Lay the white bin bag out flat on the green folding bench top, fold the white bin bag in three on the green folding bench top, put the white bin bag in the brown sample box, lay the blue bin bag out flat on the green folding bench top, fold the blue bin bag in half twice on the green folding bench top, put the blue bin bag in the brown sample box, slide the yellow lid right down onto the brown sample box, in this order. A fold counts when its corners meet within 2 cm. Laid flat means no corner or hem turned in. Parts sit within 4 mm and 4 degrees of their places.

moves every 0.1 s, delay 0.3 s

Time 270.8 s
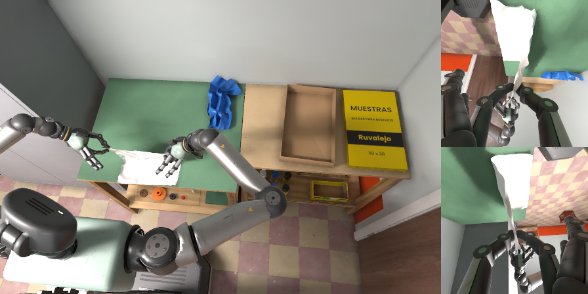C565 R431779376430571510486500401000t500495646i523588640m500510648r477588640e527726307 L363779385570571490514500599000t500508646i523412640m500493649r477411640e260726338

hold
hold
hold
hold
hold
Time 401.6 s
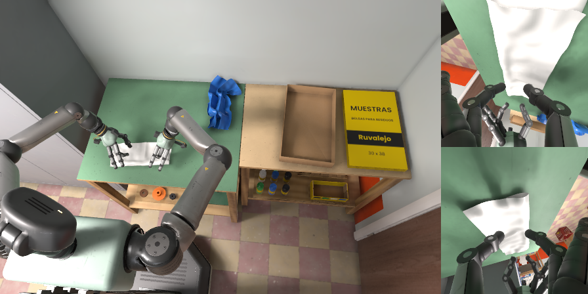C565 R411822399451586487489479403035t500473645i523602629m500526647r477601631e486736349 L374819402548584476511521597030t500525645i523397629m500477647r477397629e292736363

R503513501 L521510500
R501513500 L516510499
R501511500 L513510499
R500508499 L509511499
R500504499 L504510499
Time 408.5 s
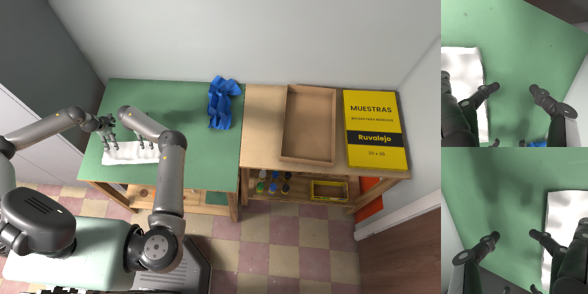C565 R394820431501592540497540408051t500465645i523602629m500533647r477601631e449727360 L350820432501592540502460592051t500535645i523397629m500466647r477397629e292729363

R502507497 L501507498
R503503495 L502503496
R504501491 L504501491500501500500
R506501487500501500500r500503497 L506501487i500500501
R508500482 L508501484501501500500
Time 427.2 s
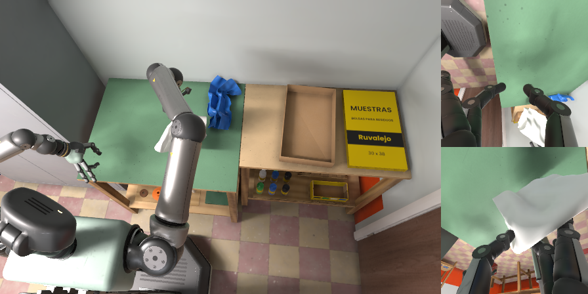C565 R438773412482597481579502439000t500492646i523584643m500510648r477578645e468686351 L348795380544589511511483598029t500525645i523398629m500477646r477400632e256722332

R507502494496515509500
R507502493497515510500
R507501494497515509500
R506501494496515509500e533512487
R505501494497515509500e533514485
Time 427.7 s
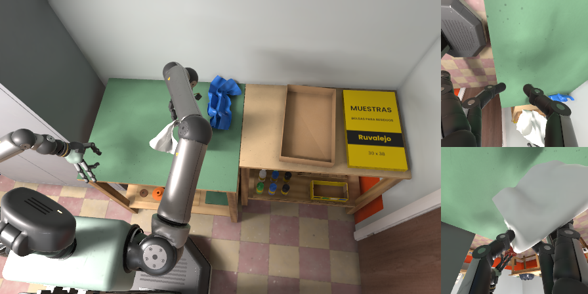C565 R440773410462589476560504420000t500492646i523584643m500510648r477578645e476692351 L348795380544589511511483598029t500525645i523398629m500477646r477400632e256722332

R505501494497516510500
R506501495497515510500
R506501495497515509500
R505501495497515509500
R505502494497516509500
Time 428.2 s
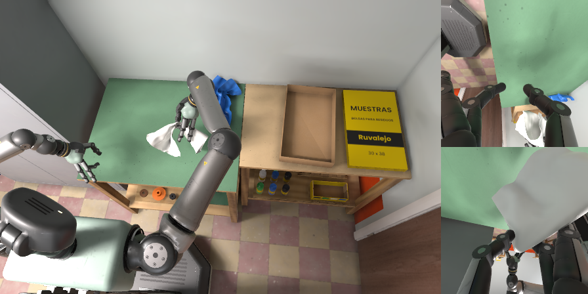C565 R442774408442580485533507406000t500492646i523584643m500510648r477578645e496700342 L348795380544589511511483598029t500525645i523398629m500477646r477400632e256722332

R505501494497515509500
R505501495497514509500
R504501495498512508500
R503500496499508505500
R502499497499506503500
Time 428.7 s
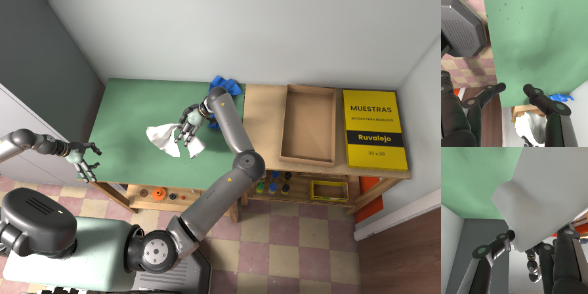C565 R445775406427568499504503400000t500492646i523584643m500510648r477578645e513713330 L349795380544589511511483598029t500525645i523398629m500477646r477400632e256722332

R500499499499503502500
hold
hold
hold
R500499498
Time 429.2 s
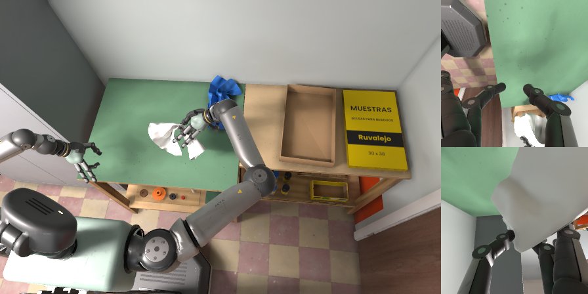C565 R446775405422562509489500401000t500492646i523584643m500510648r477578645e519719322 L349795380544589511511483598029t500525645i523398629m500477646r477400632e256722332

hold
R500499498
R499499498
hold
hold
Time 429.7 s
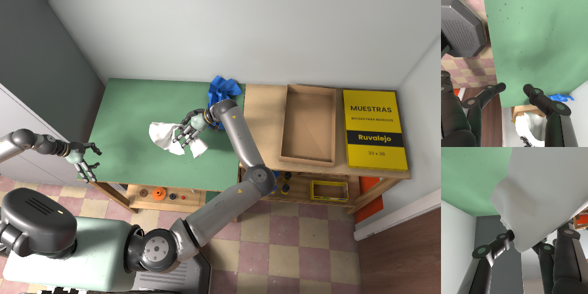C565 R446776405422562509489499401000t500492646i523584643m500510648r477578645e519719322 L349795380544589511511483598029t500525645i523398629m500477646r477400632e256722332

hold
hold
hold
hold
hold
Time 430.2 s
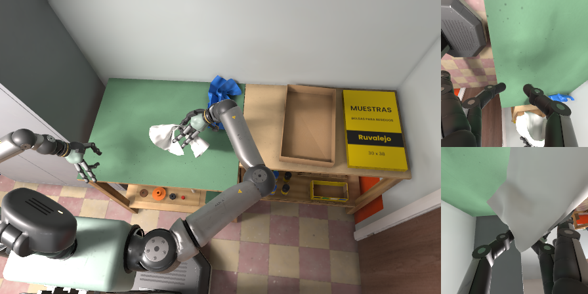C565 R446776405422562509489499401000t500492646i523584643m500510648r477578645e519719322 L349795380544589511511483598029t500525645i523398629m500477646r477400632e256722332

hold
hold
hold
hold
hold
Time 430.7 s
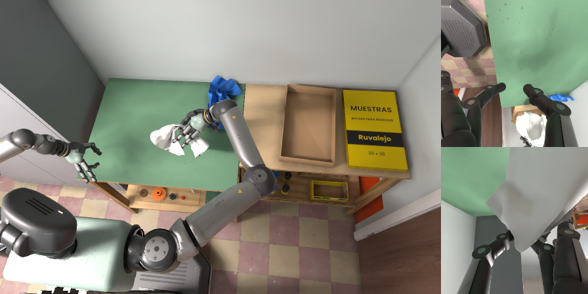C565 R446776405422562509489500401000t500492646i523584643m500510648r477578645e519719322 L349795380544589511511483598029t500525645i523398629m500477646r477400632e256722332

hold
hold
hold
hold
hold
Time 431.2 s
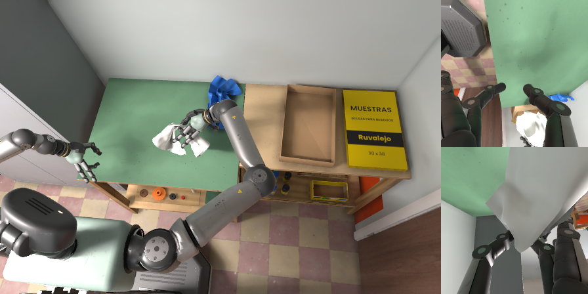C565 R446776405422562509489500401000t500492646i523584643m500510648r477578645e519719322 L349795380544589511511483598029t500525645i523398629m500477646r477400632e256722332

hold
hold
hold
hold
hold
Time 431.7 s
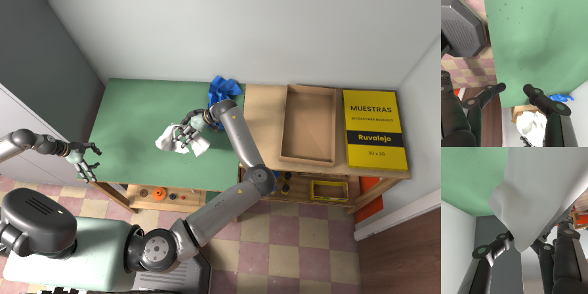C565 R446776405422562509489500401000t500492646i523584643m500510648r477578645e519719322 L349795380544589511511483598029t500525645i523398629m500477646r477400632e256722332

hold
hold
hold
hold
hold
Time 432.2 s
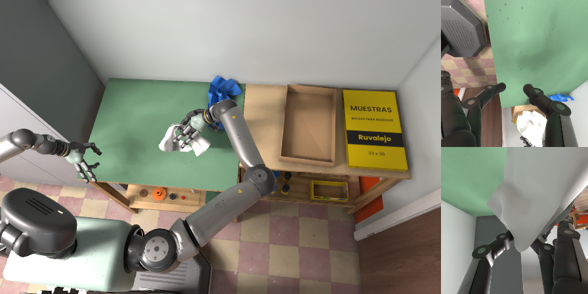C565 R446776405422562509489500401000t500492646i523584643m500510648r477578645e519719322 L349795380544589511511483598029t500525645i523398629m500477646r477400632e256722332

hold
hold
hold
hold
hold
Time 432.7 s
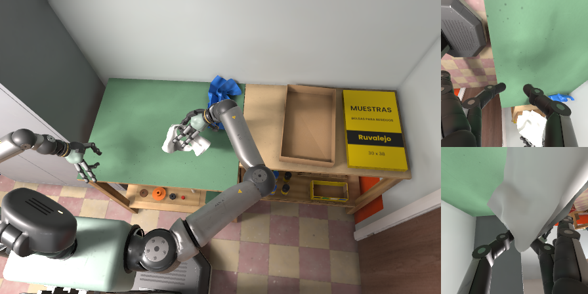C565 R446776405422562509489500401000t500492646i523584643m500510648r477578645e519719322 L349795380544589511511483598029t500525645i523398629m500477646r477400632e256722332

hold
hold
hold
hold
hold
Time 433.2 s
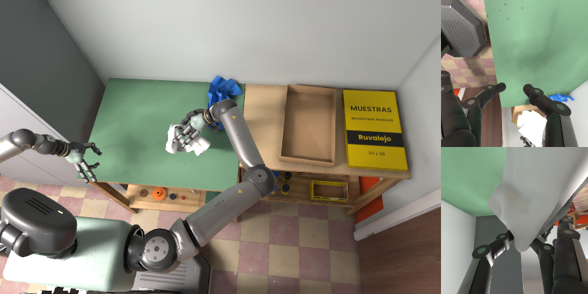C565 R446776405422562509489500401000t500492646i523584643m500510648r477578645e519719322 L349795380544589511511483598029t500525645i523398629m500477646r477400632e256722332

hold
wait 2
R500499499499500500500
R500499499497500500500
R499499499494500500500
R499499499491499499500
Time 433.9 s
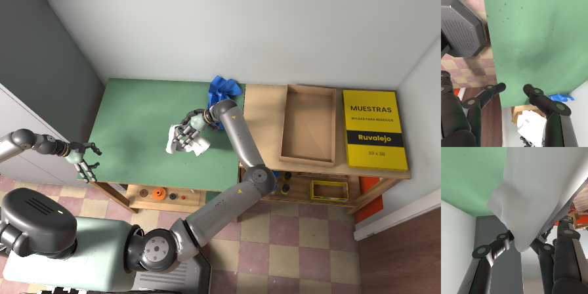C565 R446776405422562509489500401000t500492646i523584643m500510648r477578645e519719322 L349795380544589511511483598029t500525645i523398629m500477646r477400632e256722332

R500500500489499499500
R499499500488499499500
R499500499487499499500
R499499499487499499500
R499499499487499499500
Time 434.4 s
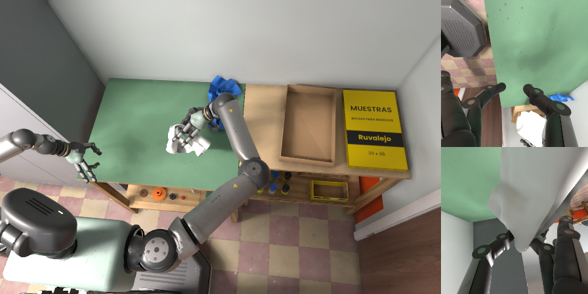C565 R446776405422563500489486401000t500492646i523584643m500510648r477578645e514717328 L349795380544589511511483598029t500525645i523398629m500477646r477400632e256722332

R499499500488499499500
R499499500487499499500e467482525
R499500499487499499500
R500499499489499499500
R499499499490500499500
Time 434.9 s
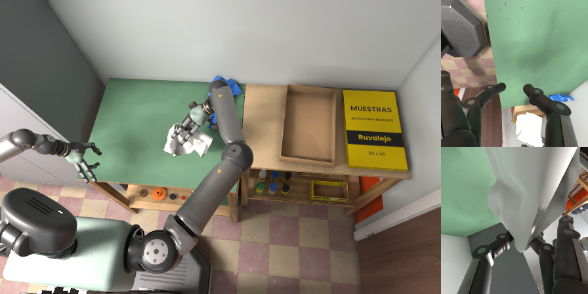C565 R446776405424562483491463408000t500492646i523584643m500510648r477578645e501711341 L349795380544589511511483598029t500525645i523398629m500477646r477400632e256722332

R500500498493500499500
R500500498496499500500
hold
hold
hold
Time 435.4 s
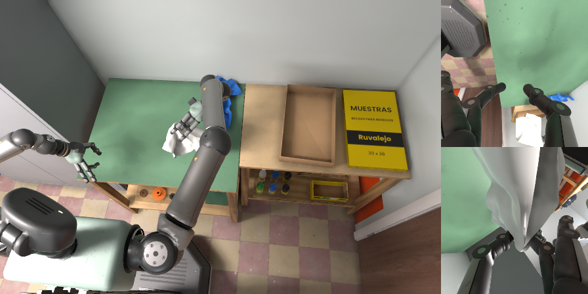C565 R446776405425559470490445417000t500492646i523584643m500510648r477578645e487705349 L348795380544589511511483598029t500525645i523398629m500477646r477400632e256722332

hold
hold
hold
hold
hold
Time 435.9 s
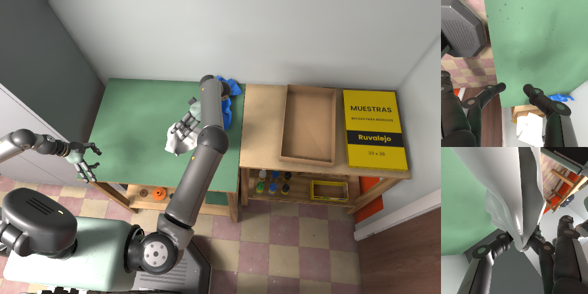C565 R446776405425558468491444418000t500492646i523584643m500510648r477578645e485705350 L349795380544589511511483598029t500525645i523398629m500477646r477400632e256722332

hold
hold
hold
hold
hold
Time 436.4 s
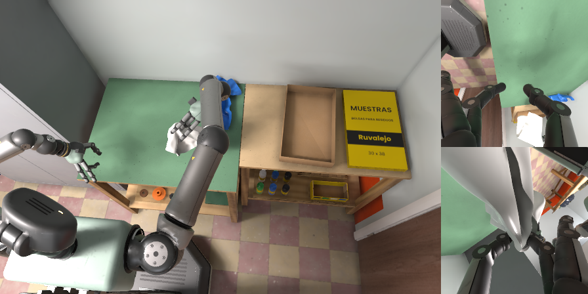C565 R446776405425558468491444418000t500492646i523584643m500510648r477578645e485705350 L348795380544589511511483598029t500525645i523398629m500477646r477400632e256722332

hold
hold
hold
hold
hold
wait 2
